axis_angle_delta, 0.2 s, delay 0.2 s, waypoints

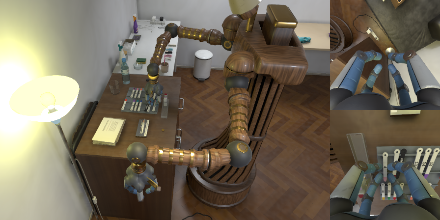R 581 6 904, 0 0 -100, 72 -70 0, 29, tips 0 -24 179, 23 0 179, 0 24 179, -24 0 179. L 502 780 1018, 0 0 -100, -17 99 0, 33, tips 0 26 179, 26 0 179, 0 -26 178, -27 0 179. Base. Camera 311 1361 2062, 10 -74 -67, -99 -14 0

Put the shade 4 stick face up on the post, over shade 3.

right position: 0.0 0.0 -2.6; gripper: 2.8; thumb: 0.0 0.0 0.0; index: 0.0 0.0 0.0; middle: 0.0 0.0 0.0; ring: 0.0 0.0 0.0
left position: 0.0 0.0 0.0; gripper: 3.3; thumb: 0.0 -0.1 -0.1; index: 0.0 -0.1 0.0; middle: 0.0 0.0 0.0; ring: 0.0 0.0 0.0
base: 0.0 0.0 0.0
